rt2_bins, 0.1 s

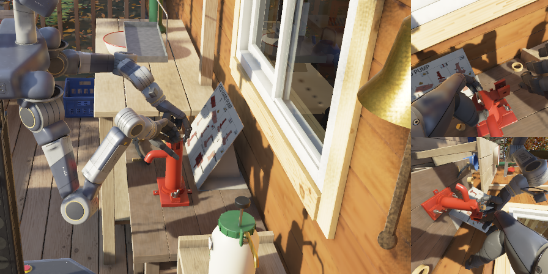R 478 -188 272, 74 -2 -67, 2 100 0, 87, tips 15 -7 124, 19 102 125, 4 87 125, -13 73 122, -25 60 106. L 504 -38 226, -2 -31 -95, -100 -1 2, 46, tips 15 -19 124, 24 -79 126, 5 -80 125, -10 -43 56, -22 -42 51. Base. Camera 243 -1718 1132, 19 86 -47, 98 -18 6

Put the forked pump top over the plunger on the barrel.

0 128 128 128 128 128 128 0 128 128 128 128 128 128 128 132 128 129 129 127 129 127 129 128 128 128 128 128 128 173 128 128 128 128 128 128 128 128 128 128 128 128 128 128 128 128 128 128
